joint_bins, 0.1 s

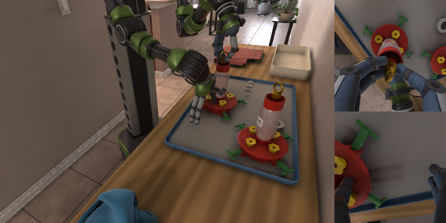R joints -7 38 50 45 -94 82, 650 -57 50, -1 9 -100, 28 -96 -9, 126, tips 0 -75 145, 12 74 147, -12 74 147. L joints -19 27 101 -8 -88 -169, 620 54 231, 1 0 -100, 100 -9 2, 13, tips 0 17 144, 12 -13 146, -12 -13 145. Torso joints 698. Base. Camera 1126 -529 510, -70 43 -57, 55 83 -5

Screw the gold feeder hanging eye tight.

128 128 128 128 128 128 236 128 128 128 128 128 128 128 128 128 128 128 128 128 128 128 0 128 128 128 128 128 128 128 127 128 128 128 128 128
